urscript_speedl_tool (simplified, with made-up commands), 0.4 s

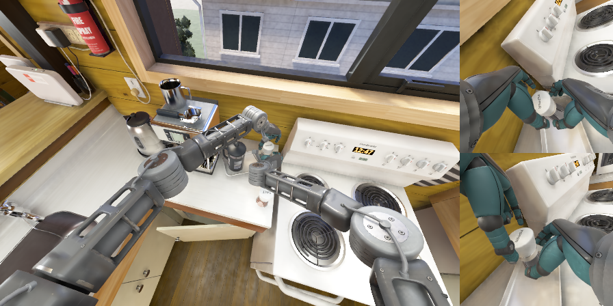R 192 643 441, -9 65 75, 99 0 12, 63, tips 15 7 124, 21 83 125, 4 87 125, -12 88 122. L 187 578 459, 0 100 0, -89 0 -46, 56, tips 15 2 124, 15 -95 125, 6 -43 74, -10 -40 66. Base. Camera 714, 0 82 58, 100 0 0

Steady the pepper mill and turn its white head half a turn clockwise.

right: speedl(in_tool([0.013, -0.001, 0.047, 0.00, 0.00, 0.00]), a=5)
right: rq_move(125)
right: set_thumb([0.000, 0.015, 0.000])
right: set_index([0.000, -0.015, 0.000])
right: set_middle([0.000, -0.016, 0.000])
right: set_ring([0.000, -0.016, 0.000])
left: speedl(in_tool([-0.001, 0.000, 0.043, 0.00, 0.00, 0.00]), a=5)
left: rq_move(106)
left: set_thumb([0.000, 0.000, 0.000])
left: set_index([0.000, 0.000, 0.000])
left: set_middle([0.000, 0.000, 0.000])
left: set_ring([0.000, 0.000, 0.000])
set_base([0.000, 0.000, 0.000])
